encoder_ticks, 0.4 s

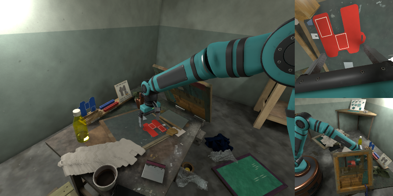R joints 13 27 99 0 57 -3, 811 -172 19, -5 1 -100, 17 99 0, 110. Camera 395 325 569, 57 -64 -52, -72 -69 6
2195,2350,3178,2046,2691,2012,110

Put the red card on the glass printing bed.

2195,2331,3171,2047,2718,2009,110
